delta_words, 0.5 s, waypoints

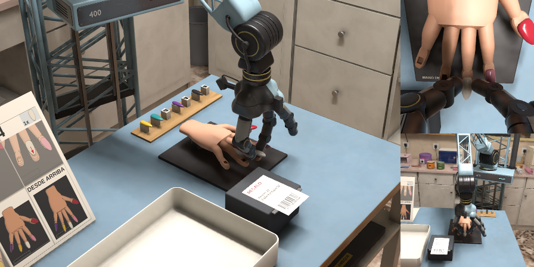R 109 859 1243, 2 100 2, 65 -3 76, 10, tips 0 -18 176, 30 106 171, 0 16 178, -30 106 170. Camera 1751, -1 55 83, 100 2 0

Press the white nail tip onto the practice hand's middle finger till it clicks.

R down 8 away 1 tipaway 0 close 10t500504499i500506496m500494498r500505497
